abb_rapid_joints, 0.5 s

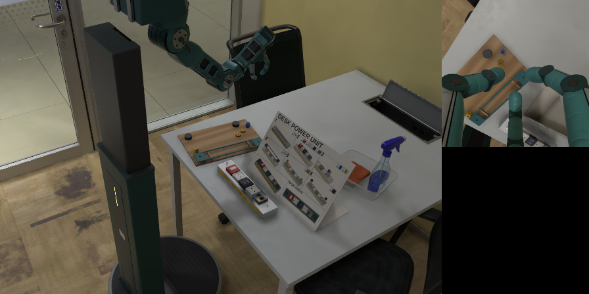R joints -9 38 80 42 -98 103, 607 159 320, 23 6 -97, 9 -100 -4, 32, tips 0 -24 153, 21 12 153, -21 12 153. Torso joints 824. Base. Camera -604 -1193 1323, 47 63 -62, 81 -59 2
MoveAbsJ [-8.7,37.8,80.2,41.8,-98.1,102.7], vmax, fine, tool0;
g_MoveTo 32.0;
Set_thumb [0.0,-24.2,152.7];
Set_index [21.1,12.2,152.6];
Set_middle [-21.1,12.2,152.6];
Set_torso [823.7];
Set_base [0.0,0.0,0.0];

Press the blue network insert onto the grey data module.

MoveAbsJ [-8.4,37.9,80.1,42.0,-98.2,102.5], vmax, fine, tool0;
Set_thumb [0.0,-24.8,152.6];
Set_index [21.5,12.6,152.6];
Set_middle [-21.3,12.4,152.7];
Set_base [4.6,0.1,3.0];
